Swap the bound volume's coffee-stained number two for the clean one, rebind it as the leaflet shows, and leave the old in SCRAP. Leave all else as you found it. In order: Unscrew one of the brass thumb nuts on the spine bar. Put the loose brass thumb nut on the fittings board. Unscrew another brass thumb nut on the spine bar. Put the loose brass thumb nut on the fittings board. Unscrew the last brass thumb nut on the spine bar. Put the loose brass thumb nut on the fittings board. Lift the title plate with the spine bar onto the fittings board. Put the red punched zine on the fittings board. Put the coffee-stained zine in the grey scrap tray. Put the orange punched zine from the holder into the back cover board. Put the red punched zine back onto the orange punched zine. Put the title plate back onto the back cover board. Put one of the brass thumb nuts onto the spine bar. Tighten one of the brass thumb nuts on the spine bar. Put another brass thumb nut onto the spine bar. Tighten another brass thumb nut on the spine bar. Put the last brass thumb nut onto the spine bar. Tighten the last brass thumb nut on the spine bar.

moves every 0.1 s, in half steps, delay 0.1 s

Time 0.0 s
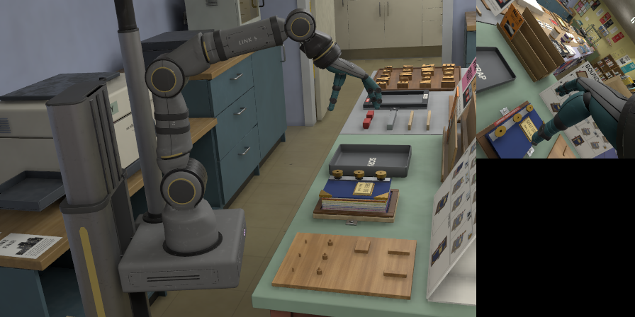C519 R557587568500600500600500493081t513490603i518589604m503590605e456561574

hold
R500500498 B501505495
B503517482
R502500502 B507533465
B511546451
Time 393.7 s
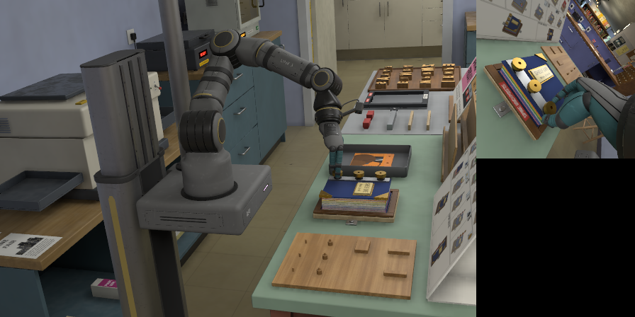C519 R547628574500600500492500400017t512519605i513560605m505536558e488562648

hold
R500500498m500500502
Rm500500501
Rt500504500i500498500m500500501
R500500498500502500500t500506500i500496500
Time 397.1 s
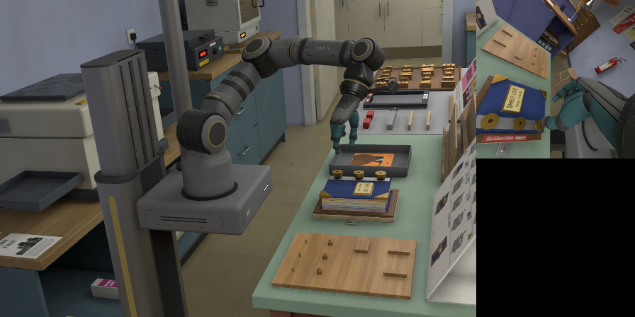C519 R552609567499600501425500434027t512512605i513568605m506536558e510568637

R513462477t501482499i500518499
Rt500485498i500512498
Rm500500501
Rt500496499
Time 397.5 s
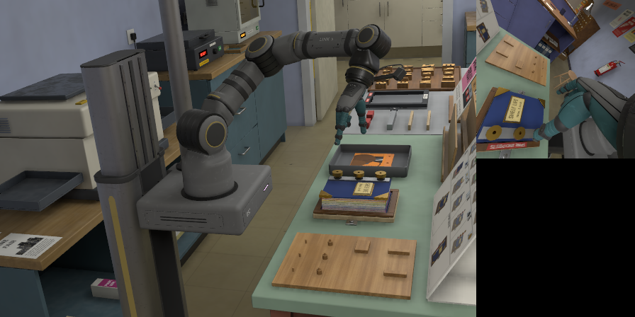C519 R554602563500600500426500433058t512492604i513588604m506536562e512566632

R500498498
hold
hold
hold
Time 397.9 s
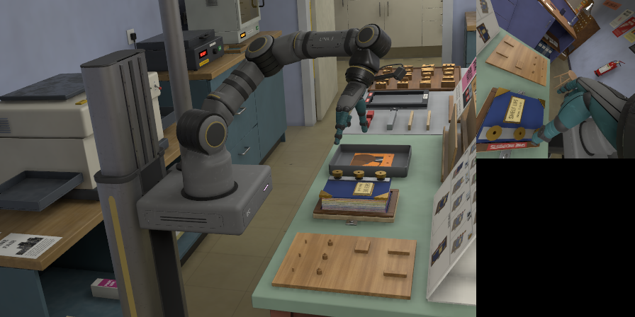C519 R554602563500600500426500433061t513490603i513589604m506536562e512566632

R500500498
hold
hold
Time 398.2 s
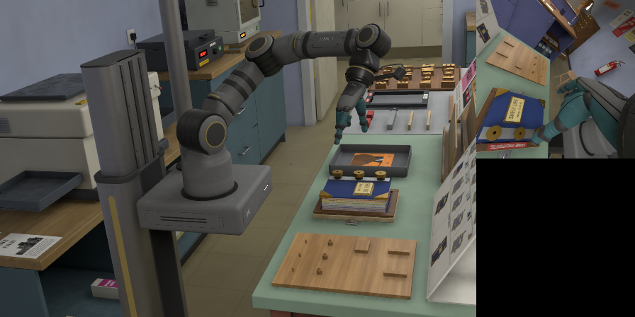C519 R554602563500600500426500433061t513490603i513589604m506536562e512566632

hold
hold
hold
hold
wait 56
done
